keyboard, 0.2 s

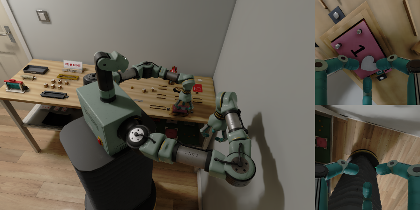R 311 760 585, 0 100 1, -39 1 -92, 36, tips 0 -26 133, 23 13 133, -23 13 133. L 231 953 977, 1 100 1, 16 -1 99, 36, tips 0 26 132, 22 -12 132, -22 -13 133. Base. Camera 990, 3 69 72, 100 -5 0

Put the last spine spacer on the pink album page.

L> a4 r10 w3 x1
